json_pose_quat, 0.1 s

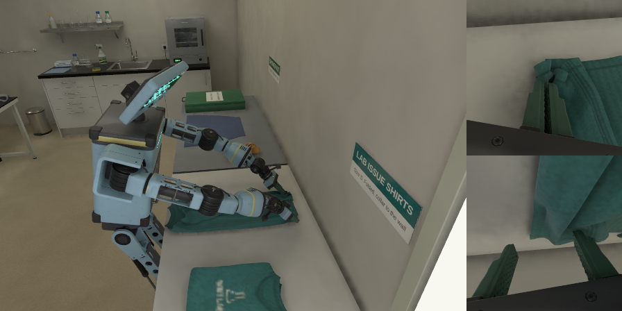R 725 -108 37, 64 27 -72, -39 92 -1, 66. L 729 109 26, 65 -26 -72, -37 -93 1, 3. Base. Camera 369 -1208 1042, 6 86 -50, 100 -9 -3
{"right": {"position": [0.725, -0.108, 0.037], "rotation": [0.367, -0.186, 0.909, 0.072], "gripper": 0.066}, "left": {"position": [0.729, 0.109, 0.026], "rotation": [0.074, 0.910, -0.174, 0.369], "gripper": 0.003}, "base": [0.000, 0.000, 0.000]}

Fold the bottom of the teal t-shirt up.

{"right": {"position": [0.721, -0.110, 0.043], "rotation": [0.366, -0.186, 0.909, 0.072], "gripper": 0.068}, "left": {"position": [0.729, 0.109, 0.025], "gripper": 0.002}}
